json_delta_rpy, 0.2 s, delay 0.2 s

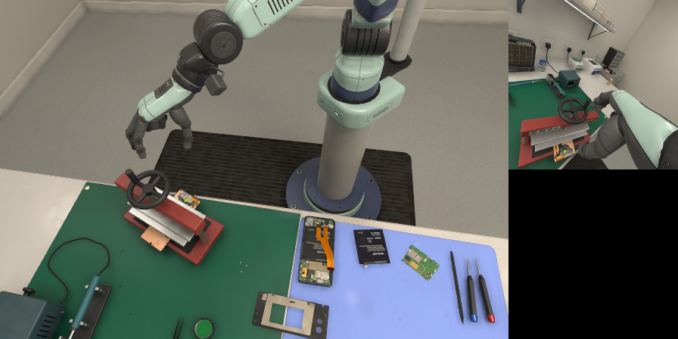R 641 69 238, 28 14 -95, 93 -27 24, 73, tips 15 3 124, 24 91 125, 6 91 125, -10 40 66, -22 39 60. Camera 671 524 742, -24 -50 -83, -83 55 -9

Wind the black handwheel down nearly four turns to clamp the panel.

{"arm": {"position": {"x": 10.6, "y": 4.4, "z": 4.5}, "rotation": {"roll": -3.9, "pitch": 1.9, "yaw": 14.2}, "grip": 0.89, "thumb": {"thumb_x": 0.0, "thumb_y": -2.7, "thumb_z": 0.0}, "index": {"index_x": 0.0, "index_y": 2.0, "index_z": 0.0}, "middle": {"middle_x": 0.0, "middle_y": 2.0, "middle_z": 0.0}}}
